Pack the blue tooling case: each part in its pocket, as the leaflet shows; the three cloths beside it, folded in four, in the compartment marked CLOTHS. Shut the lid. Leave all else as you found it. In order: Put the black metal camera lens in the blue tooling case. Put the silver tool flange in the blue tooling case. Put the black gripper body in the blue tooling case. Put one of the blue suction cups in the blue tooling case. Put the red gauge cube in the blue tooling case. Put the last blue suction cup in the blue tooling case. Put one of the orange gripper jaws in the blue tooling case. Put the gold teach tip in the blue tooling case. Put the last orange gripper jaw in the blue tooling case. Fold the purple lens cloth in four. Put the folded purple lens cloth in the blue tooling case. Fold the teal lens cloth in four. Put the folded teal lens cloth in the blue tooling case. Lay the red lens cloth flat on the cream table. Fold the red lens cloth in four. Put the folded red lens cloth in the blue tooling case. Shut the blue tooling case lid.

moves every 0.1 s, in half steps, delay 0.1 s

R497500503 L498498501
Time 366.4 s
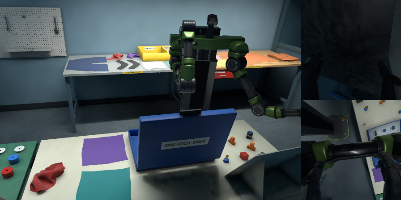C526 R558602615500600500500500400126t500425646i512574647m488574647e558626567 L783716549534588467506533594126t500575645i512426647m488426647e709688613

R497496503 L498494501
R497490503e500492500 L499486503e501488497
R499478503e500482500 L499474503e499476498
R499464503e500468500 L499462503e500462500
R497452503e500456500 L499450503e499452498
R497442503e500446500 L498440501e501446497
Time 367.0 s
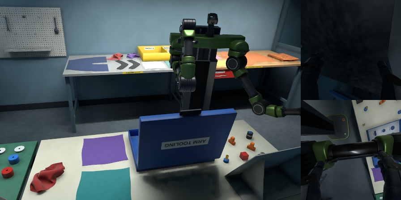C526 R558599615500600500500500400126t500425646i512574647m488574647e559623567 L783713549534588467506533594126t500575645i512426647m488426647e709685613

R496436502e500438500 L498432501e502444495
R496442502e500446500 L498438501e501446497
R496446502e500450500 L497444503e501448497
R497448503e500452500 L497448503e499448498
R497446503e500450500 L497446503e499446498
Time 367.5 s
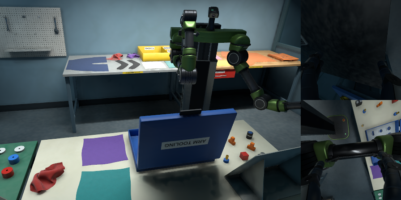C526 R558587615500600500500500400126t500425646i512574647m488574647e558611567 L783701549534588467506533594126t500575645i512426647m488426647e709674612

R499446503e500448500 L498444501e501444497
R499448503e500452500 L498444501e499446498
R499450503e500454500 L498448501e499448498
R497452503e500456500 L499450503e499448498
R497450503e500454500 L499448503e499448498
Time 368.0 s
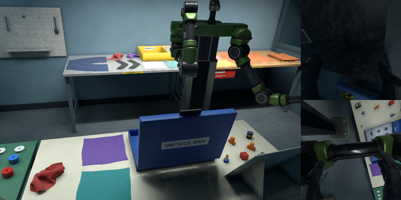C526 R558575615500600500500500400126t500425646i512574647m488574647e559598567 L783689549534588467506533594126t500575645i512426647m488426647e709661612

R497450503e500454500 L499448503e499448498
R497448503e500452500 L497446503e499448498
R496448502e500452500 L496444502e499446498
R496448502e500452500 L496444502e499446498
R496448502e500452500 L498444501e501446497
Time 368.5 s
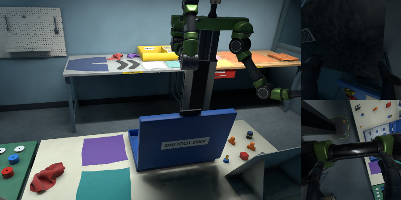C526 R558565615500600500500500400126t500425646i512574647m488574647e559589567 L783679549534588467506533594126t500575645i512426647m488426647e709652612

R497450503e500454500 L499448503e501448497
R497448503e500452500 L499448503e501448497
R497450503e500454500 L499448503e499448498
R497450503e500454500 L499448503e499448498
R497456503e500460500 L498454501e499448498
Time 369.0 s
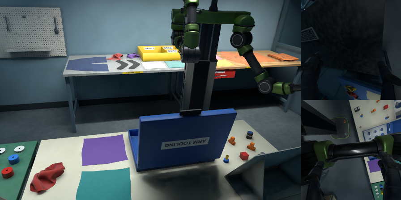C526 R558554615500600500500500400126t500425646i512574647m488574647e558578567 L783668549534588467506533594126t500575645i512426647m488426647e709641612

R497466503e501470502 L496462502e498454501
R497478503 L496476502e498468501
hold
hold
hold
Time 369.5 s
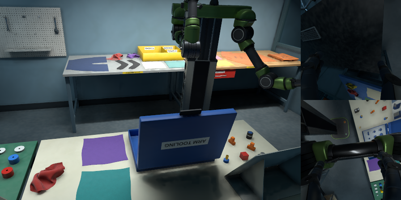C526 R558548615500600500500500400126t500425646i512574647m488574647e558572567 L783662549534588467506533594126t500575645i512426647m488426647e709633613

hold
L499494503 B501495502
B504485506
B507473511
B510462515
B513453518
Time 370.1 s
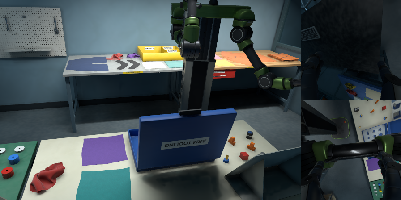C526 R555547613499600500502500400126t500425646i512574647m488574647e554572564 L781662550535588467504533594126t500575645i512426647m488426647e704633613

B516445521
B517440524
B518437526
B518437526
B517438525
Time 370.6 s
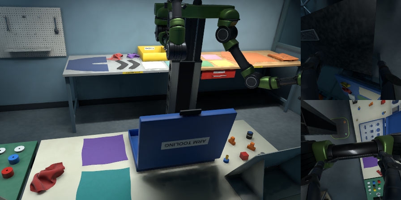C526 R529548599500600500510500401126t500425646i512574647m488574647e535572551 L760661555538588470497533594126t500575645i512426647m488426647e680633612

B516441523
B515446521
B513453519
B510463515
B507474510
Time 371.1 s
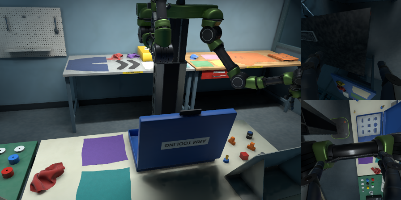C526 R506548583500600500518500402126t500425646i512574647m488574647e516571536 L740661559540588474489533594126t500575645i512426647m488426647e656633609

B504485506
hold
hold
R504498505
hold
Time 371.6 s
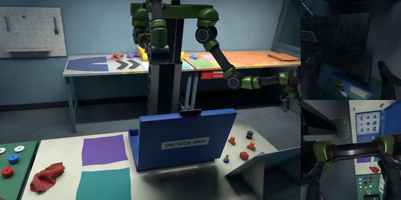C526 R502547579500600500521500402126t500425646i512574647m488574647e512571532 L736661560540588474487533593126t500575645i512426647m488426647e650633608

hold
hold
hold
hold
hold
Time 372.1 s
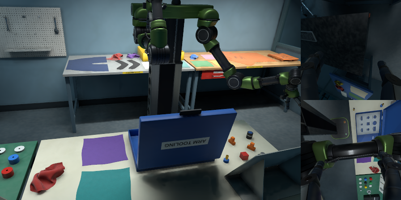C526 R501548579500600500520500402126t500425646i512574647m488574647e512572532 L736661559540588474487533593126t500575645i512426647m488426647e650633607

hold
hold
hold
L488496499502504499500
L479498498502510499500
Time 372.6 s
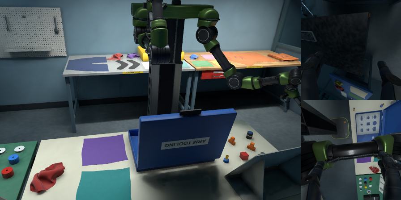C526 R502547579500600500521500402126t500425646i512574647m488574647e512571532 L736661560540588474487533593126t500575645i512426647m488426647e650633608

L465500496503518497500
L454500494505524496500
L439500492506532495500
L429498488508536494500
L422500487508540494500
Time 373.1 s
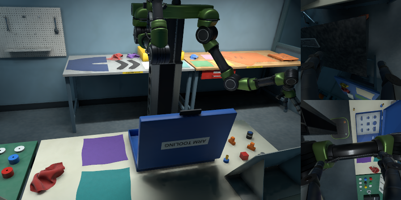C526 R502547579500600500521500402126t500425646i512574647m488574647e512571532 L729662558539588471500531595126t500575645i512426647m488426647e645638609

L419500486510542493500
L420502488510544493500
L420502488511544495500
L417502487509544496500
L419500486508544494500
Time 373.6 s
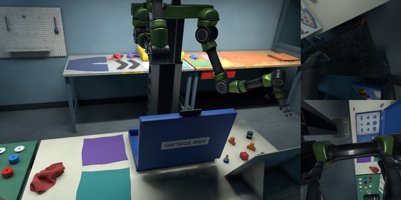C526 R502547579500600500521500402126t500425646i512574647m488574647e512571532 L712662555533588467531523592126t500575645i512426647m488426647e633645613

L417500487508544494500
L419500486510542493500
L419500486510542493500
L419500486510544493500
L419502486508544494500
